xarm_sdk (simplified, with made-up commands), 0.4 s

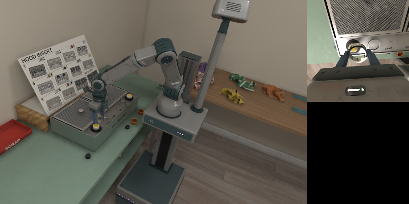R 410 -287 1014, 0 0 -100, -100 -3 0, 57. Base. Camera 1238 293 1834, -79 -27 -56, -42 89 16
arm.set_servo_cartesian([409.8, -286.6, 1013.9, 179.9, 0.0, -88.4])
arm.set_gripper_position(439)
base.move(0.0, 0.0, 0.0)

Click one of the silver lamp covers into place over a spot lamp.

arm.set_servo_cartesian([428.1, -283.9, 993.2, 180.4, 0.2, -88.3])
arm.set_gripper_position(363)
base.move(0.2, 0.0, 0.0)
